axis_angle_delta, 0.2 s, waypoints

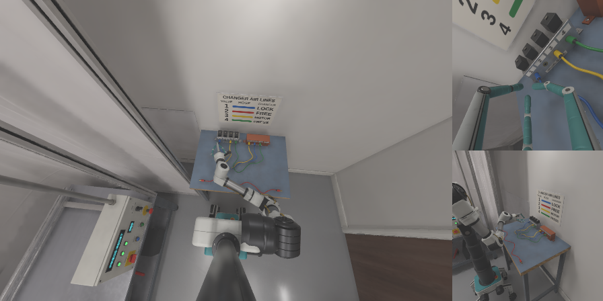R 598 127 103, 85 23 -46, -45 -12 -89, 23, tips 0 -18 199, 15 9 199, -15 9 199. Base. Camera 37 3 1150, 44 4 -89, 9 -100 0

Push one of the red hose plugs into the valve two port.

position: -3.8 0.7 0.7; rotation: -0.10 0.23 0.97 11.9; gripper: 2.3; index: 0.0 0.0 0.0; middle: 0.0 0.0 0.0
base: 0.0 0.0 0.0
